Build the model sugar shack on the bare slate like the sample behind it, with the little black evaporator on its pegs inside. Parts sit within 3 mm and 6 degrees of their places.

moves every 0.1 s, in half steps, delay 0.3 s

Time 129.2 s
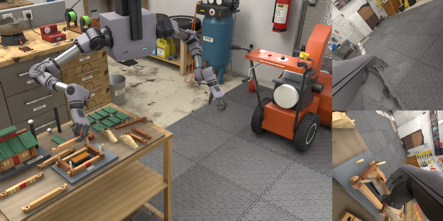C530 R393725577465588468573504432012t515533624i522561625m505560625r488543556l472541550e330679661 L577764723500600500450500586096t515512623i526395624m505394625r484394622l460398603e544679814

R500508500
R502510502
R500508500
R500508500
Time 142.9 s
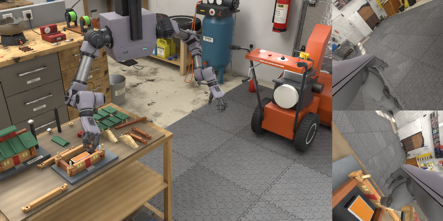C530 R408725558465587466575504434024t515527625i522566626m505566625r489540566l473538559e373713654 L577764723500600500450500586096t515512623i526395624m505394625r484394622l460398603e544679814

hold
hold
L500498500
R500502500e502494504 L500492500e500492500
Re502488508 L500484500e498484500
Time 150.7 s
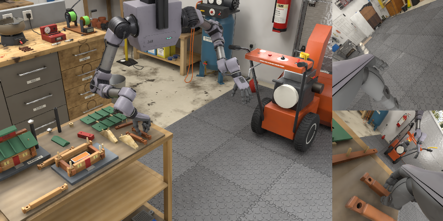C530 R466748624513599488568500574021t515529624i522565626m505565625r489540566l473538559e404704677 L614747718500600500450500586096t515512623i526395624m505394625r484394622l460398603e581662809

Rt500505500i499494500m500495500
Ri499494500m500495500
Rt500501500i500497500m500498500
Rt501515495i499493497m500495497r500500499l500500499
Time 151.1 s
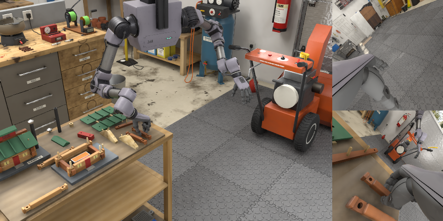C530 R466748624513599488568500574020t515530624i522565626m505564625r489540566l473538559e404704677 L614747718500600500450500586096t515512623i526395624m505394625r484394622l460398603e581662809

Rt503527489i499487495m500489494r500500497l500500497
R498492498t505538481i499481492m500484491
R492476494t505537481i498480491m500483491r500500497
R476458485t505537481i498479491m500482491r500500497l500500498
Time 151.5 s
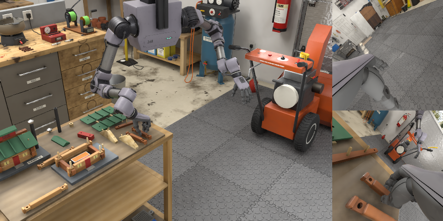C530 R466748624513599488568500574014t515532624i522561626m505561625r489540565l473538559e404704677 L614747718500600500450500586096t515512623i526395624m505394625r484394622l460398603e581662809

R455446471m500481491l500500498
R439440458r500500497l500500498
R430442448r500501497l500500498
R426448438
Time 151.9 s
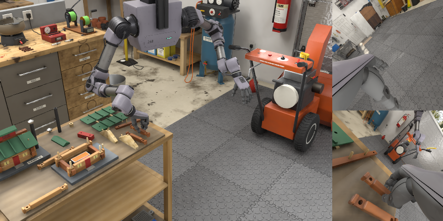C530 R462742622513598488568500574012t514534624i522561625m505561625r489540561l473538556e399701674 L614747718500600500450500586096t515512623i526395624m505394625r484394622l460398603e581662809

R426456430r500501498l500501498
R426466424
R427476420t506537481r500501498l500501498
R429482420
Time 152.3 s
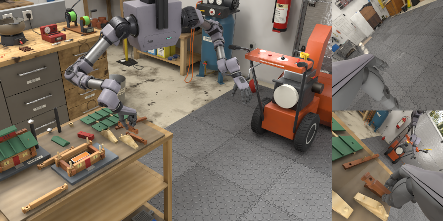C530 R447730610512599488568500574012t514534624i522561625m505561625r488541558l473538554e378680659 L614747718500600500450500586096t515512623i526395624m505394625r484394622l460398603e581661809

R425486420
R426490424r500501499l500501499
R428492430
R434494440500502502500
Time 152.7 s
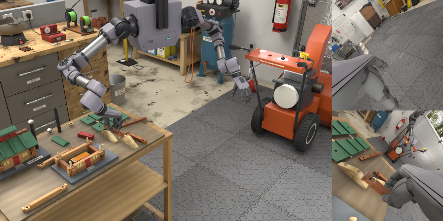C530 R432725593513598489568499574012t514534624i522561625m505561625r488542556l473539552e373666649 L614747718500600500450500586096t515512623i526395624m505394625r484394622l460398603e581661809

R445496454
R459502467
R471508479
R486510490
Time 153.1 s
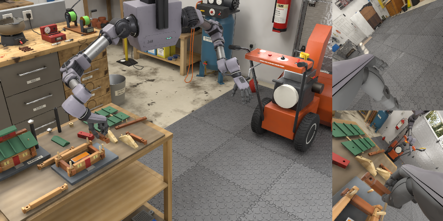C530 R417723579513598489568499573012t514534624i522561625m505561625r488543555l472540551e378667643 L614747717500600500450500586096t515512623i526395624m505394625r484394622l460398603e581662809

R494508496
hold
hold
R502500500
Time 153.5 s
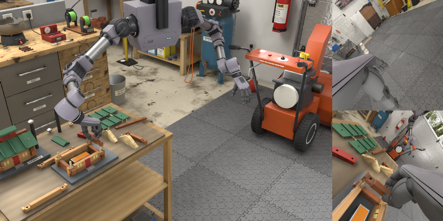C530 R411724575513599489568499573012t514534624i522561625m505561625r488543555l472540551e382668639 L614747718500600500450500586096t515512623i526395624m505394625r484394622l460398603e581662809

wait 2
R500502502
R500506502500500502500t507537481i498478491m500481490
R500508502
R502510500
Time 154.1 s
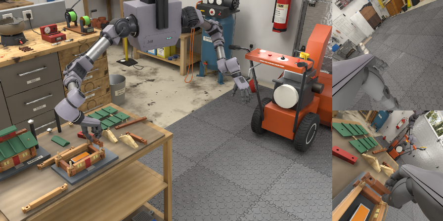C530 R412725575512599488568500573012t514534624i522561625m505561625r488543555l472540551e383669639 L614747718500600500450500586096t515512623i526395624m505394625r484394622l460398603e581662809

R500510500
R498508498
R500506500
R502506500
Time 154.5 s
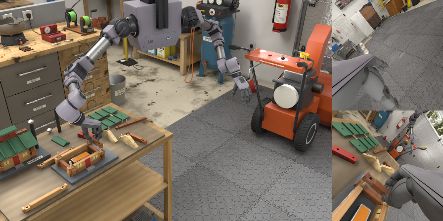C530 R412727576512599489568500573011t515534624i522561626m505561625r488543555l472540551e383669639 L614747718500600500450500586096t515512623i526395624m505394625r484394622l460398603e581662809

R500506500
R500504500
hold
hold
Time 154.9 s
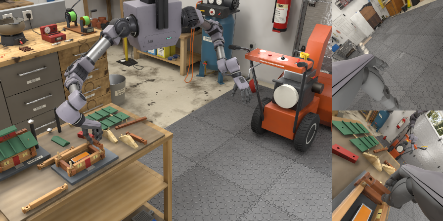C530 R412728576512599488568501573011t515534624i522561626m505561625r488543555l472540551e384670639 L614747718500600500450500586096t515512623i526395624m505394625r484394622l460398603e581662809

hold
R498508500504498500500t505531486i499482493m500485493l500501500
R498516500508496500500t505526489i499485494m500488494
R500522500t504522491i499486494m500489495
R500524502t504520493i499488496m500490496
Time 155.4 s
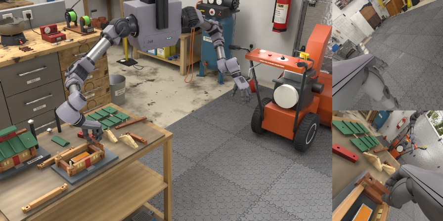C530 R412728576512599488568501573011t515534624i522561626m505561625r488543555l472540551e384671639 L614747718500600500450500586096t515512623i526395624m505394625r484394622l460398603e581662809

R500522504t503518494m500491497
R500516504m500491496
R500512502m500492496
R498508500502500500500t502515495i499492497m500494497
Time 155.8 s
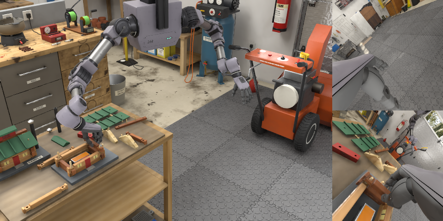C530 R412732576512599492567498574012t516533624i522561625m505561625r488543555l472541551e389674638 L614747717500600500450500586096t515512623i526395624m505394625r484394622l460398603e581662809

R498506500t501505498i500497499m500498499
Rt501500500i500501500m500500501
R500502502t500499500m500501500
Rt500499500i500501500m500501500
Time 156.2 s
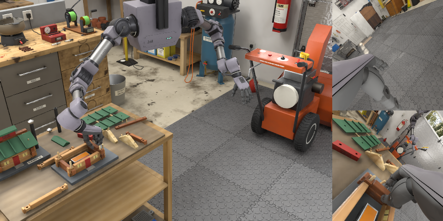C530 R412735576512599493567497574013t515532624i522560626m505560625r488543555l472541551e390675637 L614747718500600500450500586096t515512623i526395624m505394625r484394622l460398603e581662809

Ri500501500
Rt500498500i500503500m500503500
Rt500496500i500505500m500505500r500499503l500499502
Rm500504500r500499505l501498505
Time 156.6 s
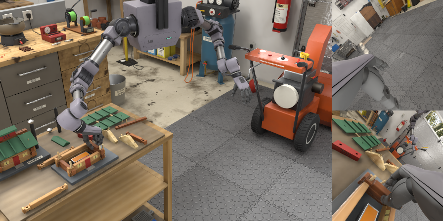C530 R412735576512599493567497574017t515530624i522562626m505562625r488543555l472541551e391675637 L614747718500600500450500586096t515512623i526395624m505394625r484394622l460398603e581662809

Rt500498500i500502500r500499505l501497505
R500498500r500499506l501498506
R500484500t500501500r500499505
R500470500r500499505l500500503
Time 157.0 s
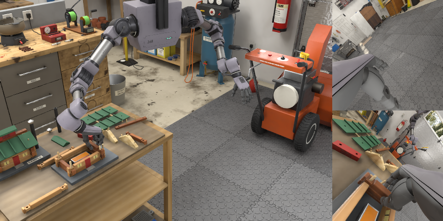C530 R412735576512599493567497574024t515527624i522566626m505566625r488542558l472540553e391675637 L614747718500600500450500586096t515512623i526395624m505394625r484394622l460398603e581662809

R498456500
R498448500
R500454500
R500464500
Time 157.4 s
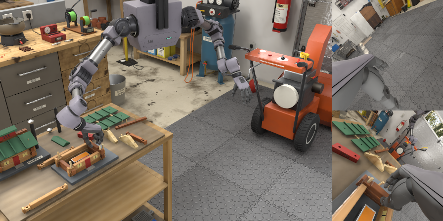C530 R412731576512599493567497574024t515527624i522566626m505566625r489540565l473538559e389674638 L614747718500600500450500586096t515512623i526395624m505394625r484394622l460398603e581662809

R500482500
R500494500
hold
hold
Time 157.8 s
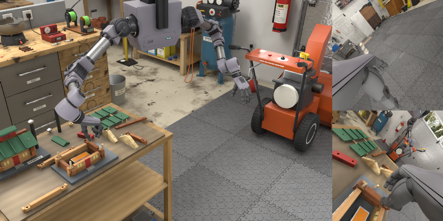C530 R412722576512599493567497574024t515527624i522566626m505566625r489540566l473538559e384669638 L614747718500600500450500586096t515512623i526395624m505394625r484394622l460398603e581662809

B500499499
B505492495
B514480487
B523468478
B526462474
B525464476
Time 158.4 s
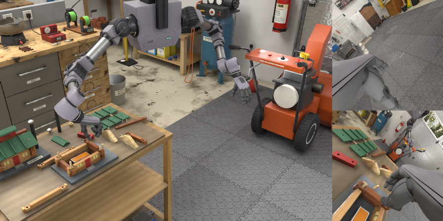C530 R411723576512599493567497574024t515527624i522566626m505566625r489540566l473538559e383669637 L614747717500600500450500587096t515512623i526395624m505394625r484394622l460398603e581662807

B518474483
B508490492
hold
hold
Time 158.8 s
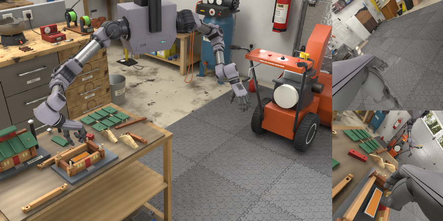C530 R392722564511599492572497569024t515527624i522566626m505566625r489540566l473538559e369668628 L604747690500600500456500590096t515512623i526395624m505394625r484394622l460398603e578662784

hold
hold
hold
hold
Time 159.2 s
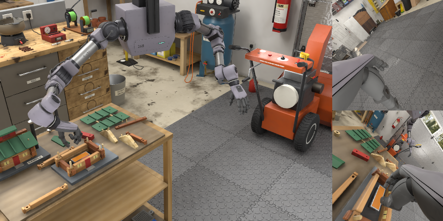C530 R389723563512599492573497568024t515527624i522566626m505566625r489540566l473538559e367669627 L603747687500600500457500590096t515512623i526395624m505394625r484394622l460398603e578662779

hold
hold
R514498512498500500500t500501500i500499500m500499500
R533498525496498500500t500504499i500497499
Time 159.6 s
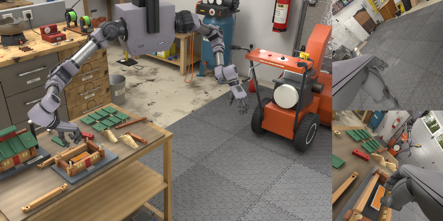C530 R389722563511599492573497568024t515527624i522566626m505566625r489540566l473538559e367669627 L603747686500600500457500590096t515512623i526395624m505394625r484394622l460398603e578662780

R553498542494496500500t500508498i500495499m500497499r500500498l500500498
R570498554492494498500t499500500i500499500m500499500r500499500l500500501
R580500562492494496500i500501500r500500501l500500501
R580502564492494496500t500496501r500500501
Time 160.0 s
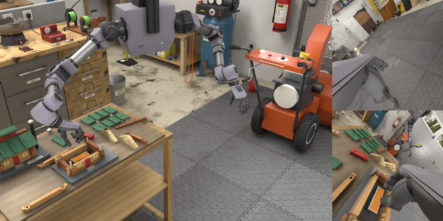C530 R392722565511599491573498569022t515528624i522565626m505566625r489540566l473538559e364668629 L603747686500600500457500590096t515512623i526395624m505394625r484394622l460398603e578662780

R580504562492494496500
R582508563492494496500
R582510561492496496500
R582512561492496496500
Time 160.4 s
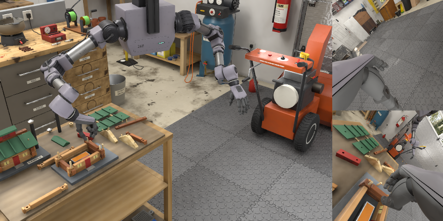C530 R406722576512598486570501571020t515530624i522564625m505565625r489540566l473538560e356662637 L603747686500600500457500590096t515512623i526395624m505394625r484394622l460398603e578662780

R582514561492494496500
R580516562492494496500
R580518562492496498500
R578522560492496498500
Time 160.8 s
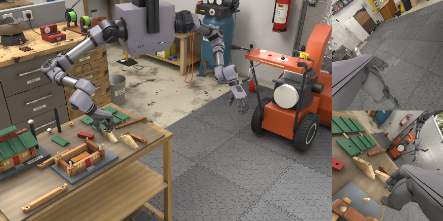C530 R423723589514597480568505574021t515529624i522565625m505565625r489540566l473538560e355667643 L603747686500600500457500590096t515512623i526395624m505394625r484394622l460398603e578662780

R578528558492494498500
R574534554492494498500
R561540546494496498500
R547542537496498498500
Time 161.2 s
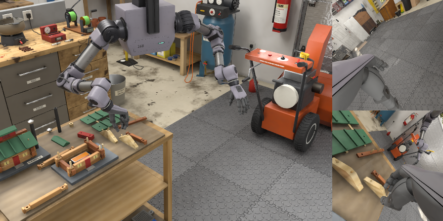C530 R442728603517595474564509576021t515529624i522565625m505565625r489540566l473538560e370690656 L603747686500600500457500590096t515512623i526395624m505394625r484394622l460398603e578662780

R529542523
R514536512
R504524502
R500510500
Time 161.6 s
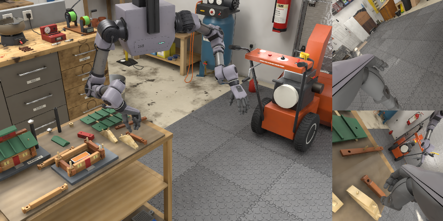C530 R456736613520593470562512577021t515529624i522565625m505565625r489540566l473538560e400708675 L603747686500600500457500590096t515512623i526395624m505394625r484394622l460398603e578662780

hold
hold
hold
R500510498
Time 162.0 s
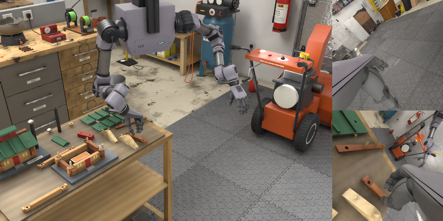C530 R458741614520593470562512577021t515529624i522565625m505565625r489540566l473538560e406709679 L603747686500600500457500590096t515512623i526395624m505394625r484394622l460398603e578662780

R500520500500498500500
R500524500
R500524500
R500522500
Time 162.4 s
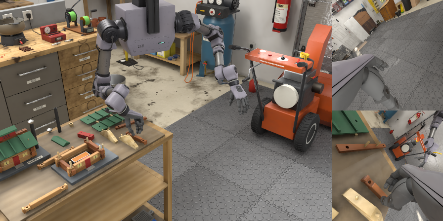C530 R458743614520593470562512578021t515529624i522565625m505565625r489540566l473538560e406709679 L603747686500600500457500590096t515512623i526395624m505394625r484394622l460398603e578662780

R500518500
R500512500
hold
hold
